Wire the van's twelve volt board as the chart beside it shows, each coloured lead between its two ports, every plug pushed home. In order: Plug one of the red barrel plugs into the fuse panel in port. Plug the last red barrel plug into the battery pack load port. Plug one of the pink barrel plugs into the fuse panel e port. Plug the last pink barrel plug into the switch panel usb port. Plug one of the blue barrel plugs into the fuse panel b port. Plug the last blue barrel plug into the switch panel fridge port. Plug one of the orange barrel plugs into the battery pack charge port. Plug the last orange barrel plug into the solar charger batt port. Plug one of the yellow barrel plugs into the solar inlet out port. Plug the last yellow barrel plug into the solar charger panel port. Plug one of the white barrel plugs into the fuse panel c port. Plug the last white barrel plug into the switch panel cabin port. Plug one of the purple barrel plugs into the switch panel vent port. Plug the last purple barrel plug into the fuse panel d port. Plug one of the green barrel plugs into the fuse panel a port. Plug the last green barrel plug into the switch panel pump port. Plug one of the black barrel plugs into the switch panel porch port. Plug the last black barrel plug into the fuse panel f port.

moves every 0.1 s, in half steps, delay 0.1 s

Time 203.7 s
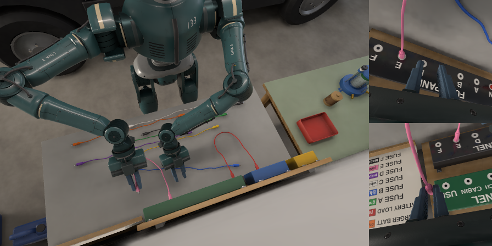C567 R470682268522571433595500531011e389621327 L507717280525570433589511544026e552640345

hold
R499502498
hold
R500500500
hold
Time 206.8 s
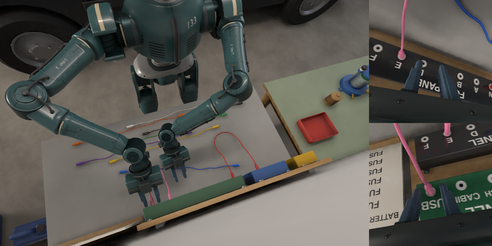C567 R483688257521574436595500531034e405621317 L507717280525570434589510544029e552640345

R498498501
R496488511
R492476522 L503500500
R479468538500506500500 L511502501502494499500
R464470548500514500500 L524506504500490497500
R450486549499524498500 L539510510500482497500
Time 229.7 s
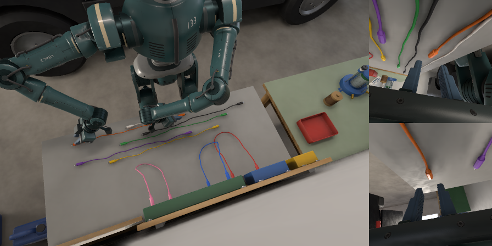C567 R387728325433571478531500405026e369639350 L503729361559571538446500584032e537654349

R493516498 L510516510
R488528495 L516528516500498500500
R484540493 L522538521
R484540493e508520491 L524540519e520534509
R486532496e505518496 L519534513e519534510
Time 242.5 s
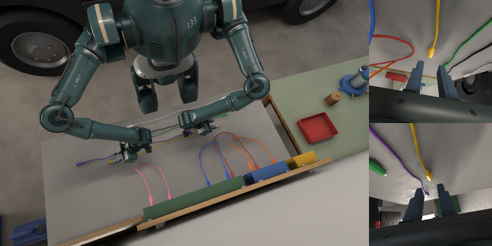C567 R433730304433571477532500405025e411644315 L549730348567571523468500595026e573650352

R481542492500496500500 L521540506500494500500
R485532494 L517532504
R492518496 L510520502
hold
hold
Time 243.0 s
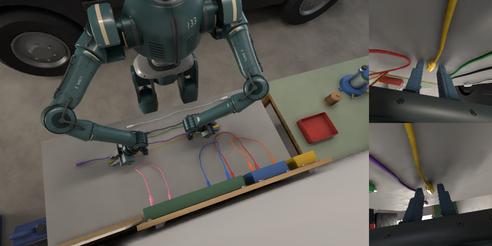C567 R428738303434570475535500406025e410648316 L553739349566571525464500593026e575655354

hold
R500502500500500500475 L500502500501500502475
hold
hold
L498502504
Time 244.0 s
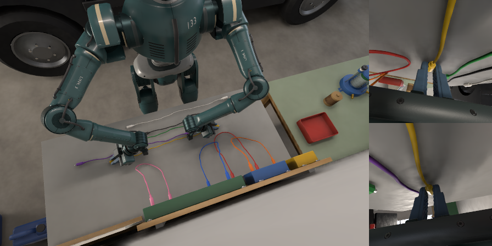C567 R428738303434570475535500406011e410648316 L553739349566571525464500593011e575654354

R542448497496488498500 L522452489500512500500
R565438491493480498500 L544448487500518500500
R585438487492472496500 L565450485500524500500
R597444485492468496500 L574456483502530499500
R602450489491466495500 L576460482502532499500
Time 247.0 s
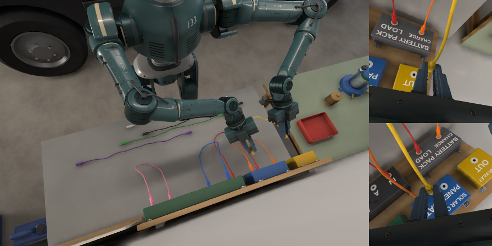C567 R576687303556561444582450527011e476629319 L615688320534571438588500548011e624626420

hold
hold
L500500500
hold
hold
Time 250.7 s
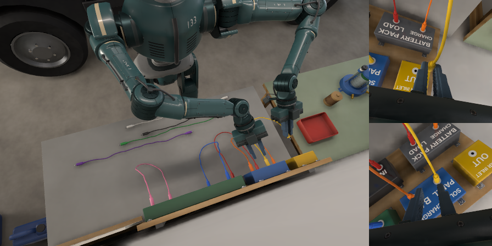C567 R579682299550563441586457527025e480626322 L616684320529571436591500542011e624626424

R464506509496504517500 L517490483500514500500
R480504504498502510500 L513500481
L507506486
L501506494500502500500
R500500500
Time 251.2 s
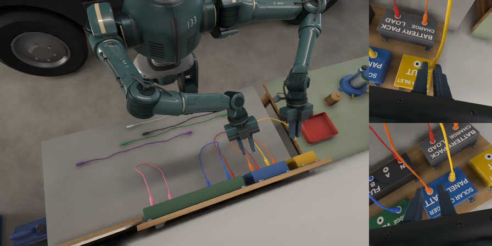C567 R571683301541567438591468525025e478623321 L620682316522571433595500532011e624626424

hold
hold
hold
hold
hold
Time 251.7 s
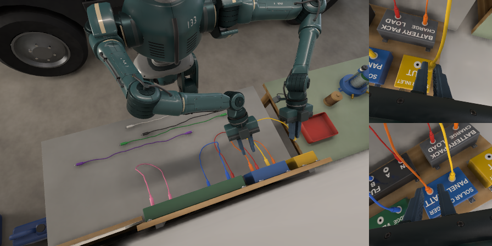C567 R571683301541567438591468525025e478623321 L620682316522571433595500531011e624626424

hold
hold
L495506488
L488514473
L483522457
L483524451499498498500
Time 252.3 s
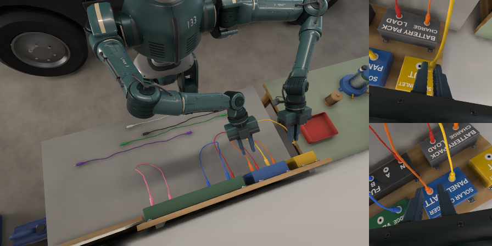C567 R571683301541567438591468525025e478623321 L618684312522571433595500531011e624625421

L492518455
L502506465500500500500e494492461
L507500476e494486474
L508498481e496492483
L512496474499500498500
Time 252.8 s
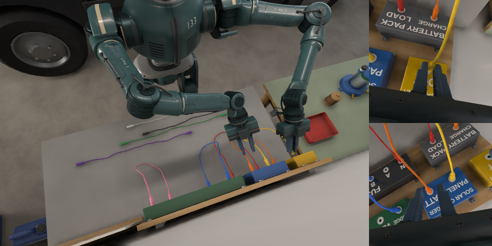C567 R571683301541567438591468525025e478623321 L617687303522571433595500531011e623623409

L518494465
L522492467496498498500
L518494478
L512496490
L507498496496498495500
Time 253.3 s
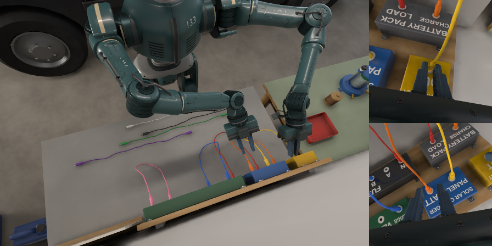C567 R570683302541567438591468525025e478623321 L617688300521572434595501531011e622623405

L506498498497498497500
hold
hold
hold
L500500500500500500500
hold
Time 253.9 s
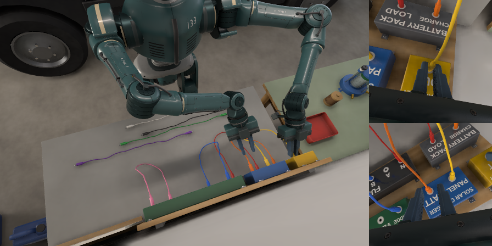C567 R571683301541567438591468525025e478623321 L617688300522571433595500531011e622623406

hold
hold
L500500500500500500515
hold
hold
hold
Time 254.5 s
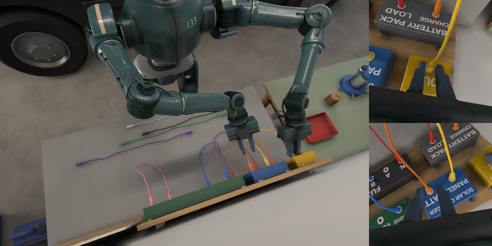C567 R571683301541567438591468525025e478623321 L617688300522571433595500531024e622623406

L501496504
L499484514499500498500
R493502504500502500500 L493474529499496498500
R478506511500508503500 L484472550500490500500
R456512518498516504500 L475482564500484500500
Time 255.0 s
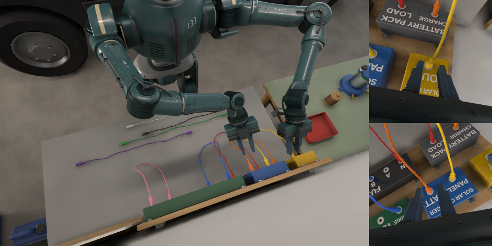C567 R571683301541567438591468525025e478623321 L617685302522571433595500531026e623623409

R429518530499526506500 L470502574500474500500
R410524538499534506500 L465522578502466499500
R396530541499538508500 L465536580502462499500
R394532541500538510500 L467538579502460499500e501510492
R392534542500540510500 L467540579502460499500e497506474
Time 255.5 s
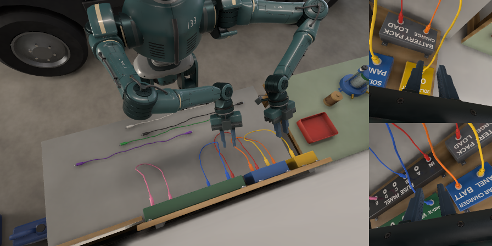C567 R554687309524568431596472506025e476623320 L610685320536571439586499551026e624626417

R392534542502540509500 L467540576502460499500
R394534541502540509500 L468542575503460497500
R395534539503540510500e499508498 L467542574503460497500
R395534542503540510500e511486507 L466540572502460499500
R395532542502540509500e511480507 L466540572502460499500
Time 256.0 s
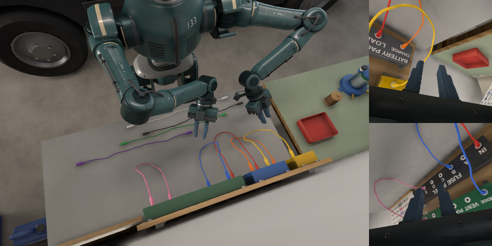C567 R524697320491570429593480469025e474627318 L600697342558570459559498580026e623629408

R392534542504540507500e501490502 L462542573502458499500
R394534541506540508500e497498500 L457542571503458500500
R392534542506540508500e492502496 L453538569502460499500
R392534545506540508500e485514491 L451536569502460499500e466550437
R393534546506540508500 L445534568500460500500e455536426
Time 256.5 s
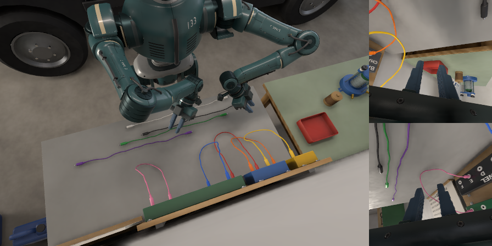C567 R496705331464570439578487438025e474624319 L589707361569571483527498596026e618640392

R392534545508542506500 L441532567500460500500e447520417
R393534544508540506500 L437530568499460498500e441524419
R395534545508540506500 L434528567499458498500e440536433
R399534544507538505500 L432526566497460500500e437536443
R407540538508536504500e429546483 L439532561497464500500e440528449
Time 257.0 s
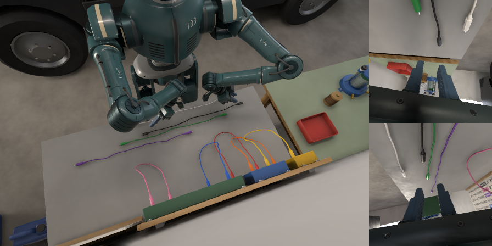C567 R468714343441571460551495414025e464633314 L573716379571570507491498600026e604649373

R418548526507528502500e429550486 L457542551497470500500e447520461
R437554515504520502500 L478548536499480498500e469522481
R461548506 L495546522500488500500
R482532500 L505534512
R492516499
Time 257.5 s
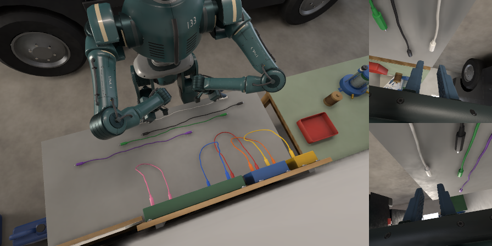C567 R449726349433571478531499405025e450644311 L563727391568570522469500595026e593656365

L503504500
hold
hold
R495510497 L504514499500498500500
R488524495500496500500 L513528500500496500500
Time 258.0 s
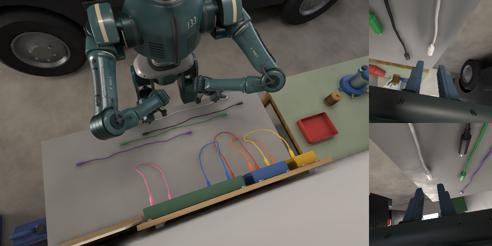C567 R448728349433571477531500405025e449645311 L564729391567570522468500595026e593657366

R481538492e481528502 L520540502500494500500
R480542491500496500500e465542505 L521544503498494501500
R482534491e464538506 L515536503
R489522496500498500500e474526506 L510522502
R496512498 L504512502501500502500
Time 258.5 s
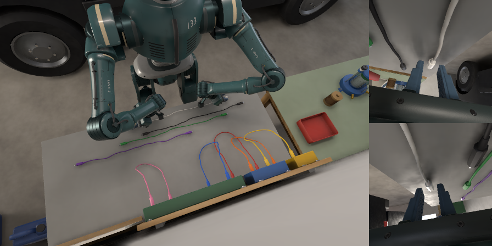C567 R444736347433570476534500406025e444653312 L568737391566571525465500594026e595660369

hold
hold
R502500499500500500475 L501504502500500500474
hold
hold
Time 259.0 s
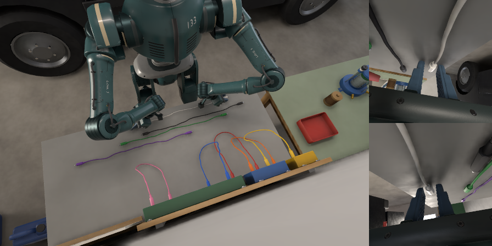C567 R443738347433570476534500406021e442654313 L568739391567570524465501594023e595660369

hold
hold
hold
R500498500 L498502504
R503488500 L496492501
R507474499500498500500 L489480493501502502500
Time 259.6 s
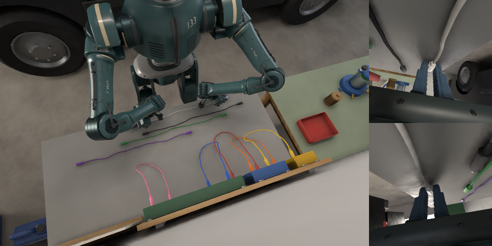C567 R443738347433570476534500406011e442654313 L568739391567570525465501594012e595660369

R512462490500492500500 L480468475500512500500
R515456477500484500500 L467464457500520500500
R514458463500478500500 L459470441500528500500
R510464456500474500500 L457480429500534500500
R509468448500470500500 L455486423499540498500
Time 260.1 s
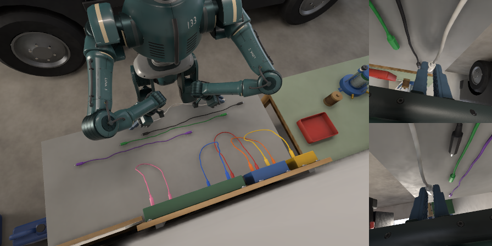C567 R446728341437571467546500411011e443647311 L561731382569571514480500598012e590657363

R509468448500470500500 L457486422499540498500
R509468448497470500500 L455486420500540500500
R511468450497470500500 L455486420500538500500
R511468450500468500500 L457484419498538501500
R511468450500470500500 L457484419498538501500
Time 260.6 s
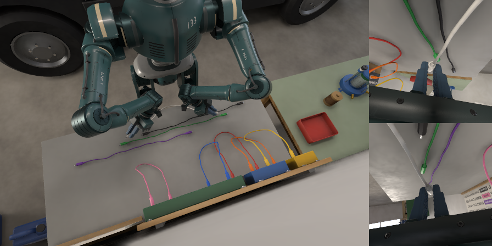C567 R449719328449571451569499427011e442634309 L548727361570570489516500599012e575651353

R511468450499470498500e471456503 L455484420498540501500
R513468450499470498500e453466502 L454484419500540500500
R513468450500470500500e444470504 L454482416500538500500
R515468452500472500500e444472507 L456482415500538500500
R518468452500472500500e444474510 L459482415501538502500
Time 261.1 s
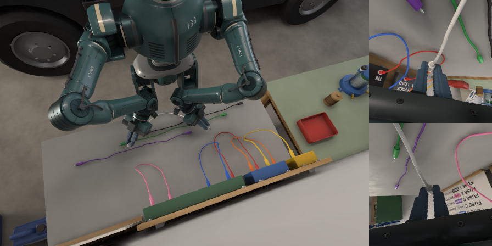C567 R452712316463571440584499446011e433622310 L538723342563570467546501589012e565642348

R520470452500472500500e442478511 L460482414501540502500
R522470454500470500500e442480514 L465482413498540501500
R524470454499470498500e441486517 L470484413500540500500
R527470454499470498500e440492518 L479484411500538500500
R529470453498472501500e437504518 L486484411501538502500
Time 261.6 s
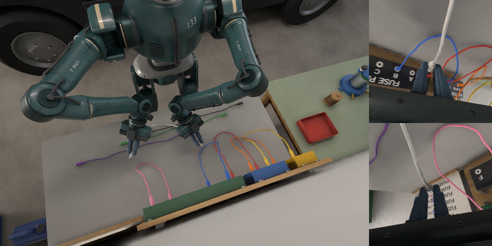C567 R458703302481571432596499472011e417617313 L527718317545571446576501564012e561633346

R530468452498470501500e440508521 L496486410501538502500
R532470453500470500500e445510522 L502488411503538500500
R528472459500474500500e454512520 L508494416500532500500
R522478467500480500500e466514515 L513502422500526500500
R513488479498488501500e478512508 L514512442500518500500
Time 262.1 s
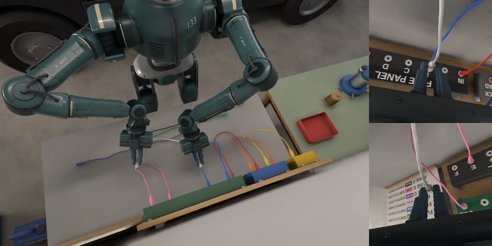C567 R465696292497571429600499495011e403618318 L527715295528571435592500539012e566626347

R507494489500494500500e491512505 L511514460
R503498497500498500500e490508503 L504510483e506516498
L501504494500500500500
hold
hold
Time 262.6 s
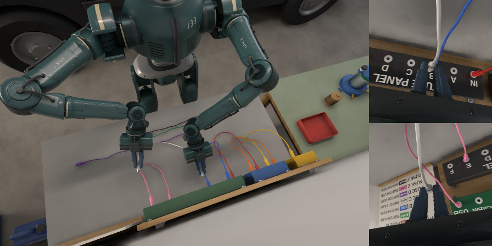C567 R467694288501570429600500501011e400621320 L529718286523571433595500532012e568628348

hold
hold
L497500500
L488506489
L477512475
L464520460497502500500
